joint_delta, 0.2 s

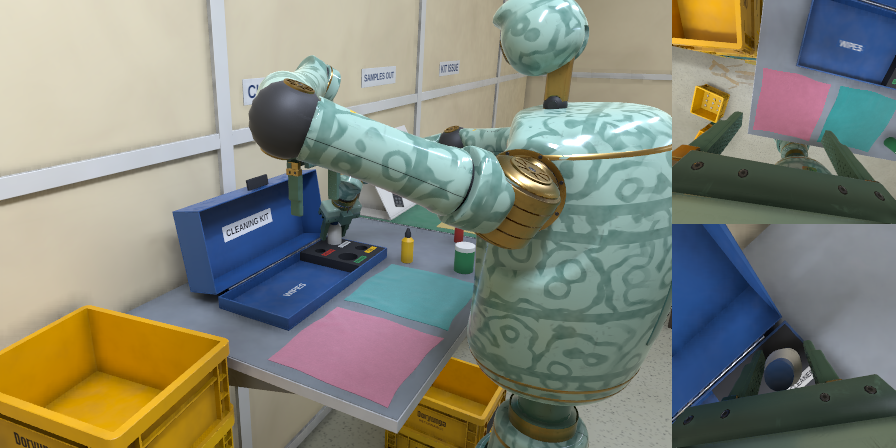R joints 88 28 -107 57 -130 68 -128, 670 -300 54, 39 -22 -89, -49 -87 0, 54. L joints 122 41 -98 110 -104 112 -149, 413 166 311, 0 0 -100, 0 -100 0, 110. Torso joints 384. Base. Camera -111 943 587, 50 -80 -32, -85 -53 0

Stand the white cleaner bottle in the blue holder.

R500500500499501500499503 B500500500
